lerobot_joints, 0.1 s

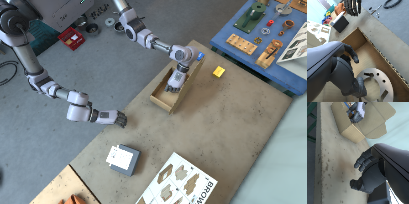R joints -10 23 121 43 -55 -42, 468 -279 49, 40 0 -91, 65 71 29, 32, tips 15 24 124, 23 70 125, 5 70 125, -13 71 122, -33 72 110. L joints 42 -12 60 28 -97 -78, 592 59 45, 0 0 -100, 1 100 0, 23, tips 16 -20 108, 23 -73 110, 5 -43 74, -11 -40 66, -27 -37 59. Torso joints 445. Base. Camera 745 -295 802, -24 26 -93, 82 57 -5
{"right_j1.pos": -10.0, "right_j2.pos": 23.3, "right_j3.pos": 120.7, "right_j4.pos": 43.1, "right_j5.pos": -55.0, "right_j6.pos": -41.9, "right_grip.pos": 33, "right_thumb_x.pos": 14.8, "right_thumb_y.pos": 23.6, "right_thumb_z.pos": 124.1, "right_index_x.pos": 22.5, "right_index_y.pos": 70.1, "right_index_z.pos": 125.5, "right_middle_x.pos": 5.0, "right_middle_y.pos": 70.3, "right_middle_z.pos": 125.2, "right_ring_x.pos": -12.9, "right_ring_y.pos": 71.2, "right_ring_z.pos": 122.1, "right_little_x.pos": -33.2, "right_little_y.pos": 71.7, "right_little_z.pos": 109.7, "left_j1.pos": 42.0, "left_j2.pos": -11.9, "left_j3.pos": 60.3, "left_j4.pos": 28.0, "left_j5.pos": -96.6, "left_j6.pos": -77.9, "left_grip.pos": 24, "left_thumb_x.pos": 15.9, "left_thumb_y.pos": -20.2, "left_thumb_z.pos": 108.4, "left_index_x.pos": 23.2, "left_index_y.pos": -72.6, "left_index_z.pos": 110.1, "left_middle_x.pos": 5.0, "left_middle_y.pos": -43.4, "left_middle_z.pos": 74.2, "left_ring_x.pos": -11.3, "left_ring_y.pos": -39.9, "left_ring_z.pos": 66.1, "left_little_x.pos": -27.0, "left_little_y.pos": -37.5, "left_little_z.pos": 59.1, "t1.pos": 445.2, "forward.pos": 0.0, "left.pos": 0.0, "turn_left.pos": 0.0}

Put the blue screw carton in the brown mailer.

{"right_j1.pos": -10.0, "right_j2.pos": 23.3, "right_j3.pos": 120.7, "right_j4.pos": 43.1, "right_j5.pos": -55.0, "right_j6.pos": -41.9, "right_grip.pos": 33, "right_thumb_x.pos": 14.9, "right_thumb_y.pos": 23.6, "right_thumb_z.pos": 124.1, "right_index_x.pos": 22.8, "right_index_y.pos": 70.8, "right_index_z.pos": 125.2, "right_middle_x.pos": 5.0, "right_middle_y.pos": 70.9, "right_middle_z.pos": 125.5, "right_ring_x.pos": -13.3, "right_ring_y.pos": 71.8, "right_ring_z.pos": 122.1, "right_little_x.pos": -33.4, "right_little_y.pos": 71.5, "right_little_z.pos": 109.7, "left_j1.pos": 42.8, "left_j2.pos": -12.5, "left_j3.pos": 66.2, "left_j4.pos": 28.2, "left_j5.pos": -102.4, "left_j6.pos": -74.3, "left_grip.pos": 24, "left_thumb_x.pos": 15.9, "left_thumb_y.pos": -19.6, "left_thumb_z.pos": 108.4, "left_index_x.pos": 23.0, "left_index_y.pos": -72.5, "left_index_z.pos": 110.1, "left_middle_x.pos": 5.0, "left_middle_y.pos": -43.2, "left_middle_z.pos": 73.6, "left_ring_x.pos": -11.5, "left_ring_y.pos": -39.9, "left_ring_z.pos": 65.4, "left_little_x.pos": -27.3, "left_little_y.pos": -37.6, "left_little_z.pos": 58.8, "t1.pos": 445.3, "forward.pos": 0.0, "left.pos": 0.1, "turn_left.pos": 0.0}
